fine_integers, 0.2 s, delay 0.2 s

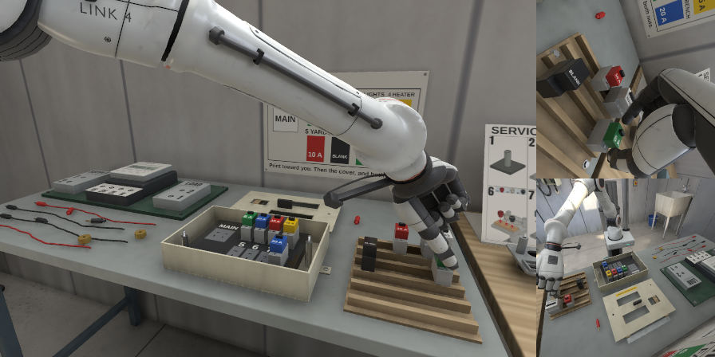R 682 -450 904, 11 -55 -83, 99 17 2, 28, tips 22 32 177, 21 100 178, 9 62 105, -14 57 93, -30 56 85. Base. Camera 108 -402 1189, 84 46 -30, 47 -88 -1
68249,-44963,90422,17021,20013,-4999,2777,2156,3181,17714,2137,10025,17839,922,6152,10470,-1390,5704,9344,-3017,5571,8466,0,0,0

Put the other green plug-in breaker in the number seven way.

68244,-44876,89067,17015,20019,-4997,1558,2120,3998,17695,2146,9013,17850,913,6165,10457,-1394,5693,9336,-3061,5587,8431,-3,2,-1
